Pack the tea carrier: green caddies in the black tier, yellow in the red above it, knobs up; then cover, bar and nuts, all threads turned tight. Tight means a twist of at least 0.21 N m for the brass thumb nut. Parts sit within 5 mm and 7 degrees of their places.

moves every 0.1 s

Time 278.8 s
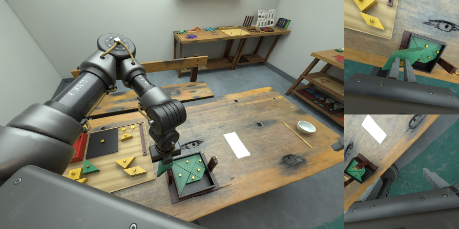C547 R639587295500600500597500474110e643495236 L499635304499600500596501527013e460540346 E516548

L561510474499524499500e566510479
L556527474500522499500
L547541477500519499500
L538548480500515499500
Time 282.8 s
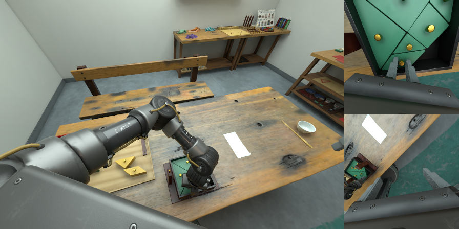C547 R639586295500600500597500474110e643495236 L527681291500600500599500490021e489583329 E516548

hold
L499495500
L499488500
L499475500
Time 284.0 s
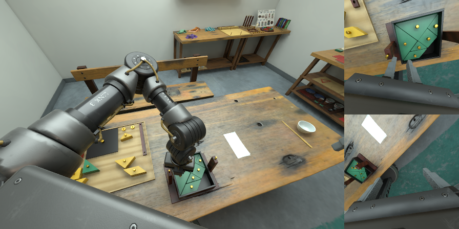C547 R639587295500600500597500474110e642495236 L506645301500600500599500484028e472550344 E516548

L432496526500505500500
L431506525500506500500
L432512522500506501500
L432515519500505501500
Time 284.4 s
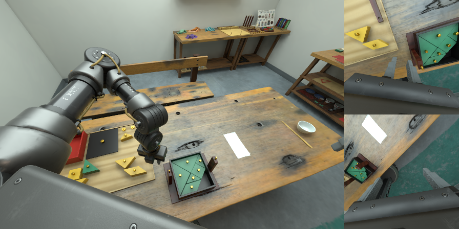C547 R639587295500600500597500474110e643496236 L479646311500600500597500476028e440551349 E516548

L431516517500505501500e409514488
L431516515500505500500e403513477
L431516513500506500500e405514465
L430516510500506500500e408510455
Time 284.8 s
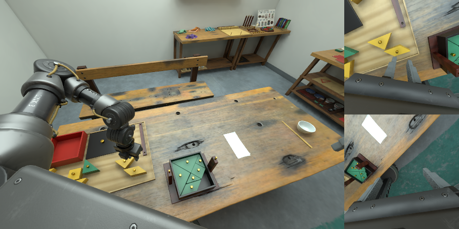C547 R639587295500600500597500474110e643496236 L451653316500600499595500469028e401557339 E516548

L430516509500506500500
L429516506501505500500
L430516504501505500500
L428516502500506501500
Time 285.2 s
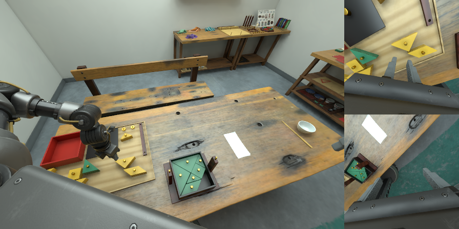C547 R639586295500600500597500474110e643495236 L422659319500600500593500462028e369559315 E516548

L428516500500506501500
L432516498501505500500
L438516496501505500500
L446515496500505500500
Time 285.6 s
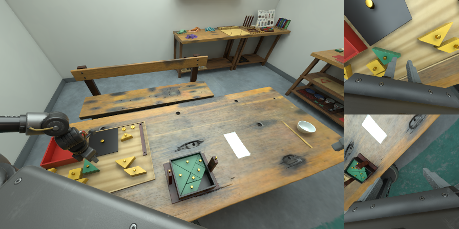C547 R639586295500600500597500474110e643495236 L398665318500600500590500456028e355557291 E516548

L457515496500504500500
L470516497
L481516498
L491511499500501500500
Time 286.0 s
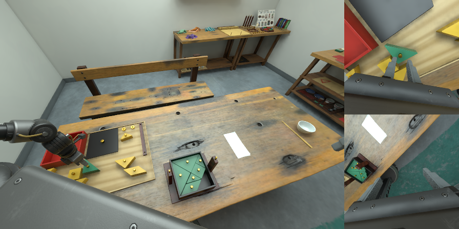C547 R639586295500600500597500474110e643495236 L381673316500600500588500452028e352557286 E516548

hold
hold
hold
hold
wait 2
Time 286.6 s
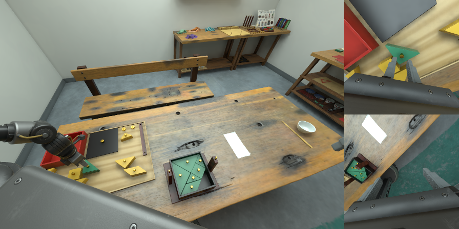C547 R639586295500600500597500474110e643495236 L380674316500600500587500451028e352557286 E516548

L500508500
L500516500
L500522500
L500524499
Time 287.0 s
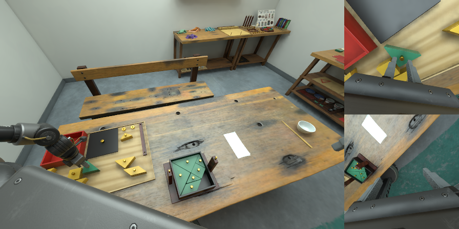C547 R639586295500600500597500474110e643495236 L380679316500600499587500452028e354560290 E516548

L500519500501500500500
L500513500
hold
hold
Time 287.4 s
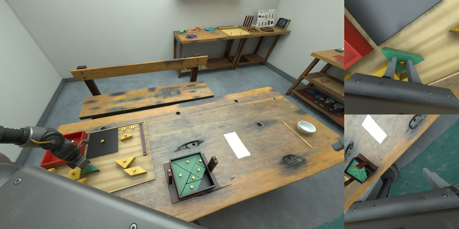C547 R639586295500600500597500474110e643495236 L380685316500600500587500451028e356562293 E516548

hold
L500500500500500500472
hold
hold
